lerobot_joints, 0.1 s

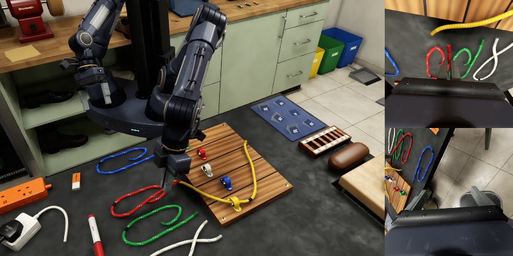R joints 50 -47 73 137 60 44 169, 292 -3 956, 44 39 -80, -1 -90 -44, 110. L joints 32 21 18 88 -17 53 -47, 518 374 920, 29 -12 -95, 57 82 7, 6. Torso joints 417. Camera 979 638 1558, -72 -28 -64, -36 93 -1
{"right_j1.pos": 50.1, "right_j2.pos": -47.4, "right_j3.pos": 73.0, "right_j4.pos": 136.9, "right_j5.pos": 60.3, "right_j6.pos": 44.3, "right_j7.pos": 169.4, "right_grip.pos": 100, "left_j1.pos": 31.6, "left_j2.pos": 20.8, "left_j3.pos": 17.9, "left_j4.pos": 87.6, "left_j5.pos": -17.0, "left_j6.pos": 53.5, "left_j7.pos": -46.8, "left_grip.pos": 6, "t1.pos": 416.9}

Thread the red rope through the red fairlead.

{"right_j1.pos": 50.1, "right_j2.pos": -47.4, "right_j3.pos": 73.0, "right_j4.pos": 136.9, "right_j5.pos": 60.3, "right_j6.pos": 44.3, "right_j7.pos": 169.4, "right_grip.pos": 100, "left_j1.pos": 31.4, "left_j2.pos": 12.8, "left_j3.pos": 18.7, "left_j4.pos": 94.2, "left_j5.pos": -16.3, "left_j6.pos": 53.2, "left_j7.pos": -47.2, "left_grip.pos": 0, "t1.pos": 416.9}
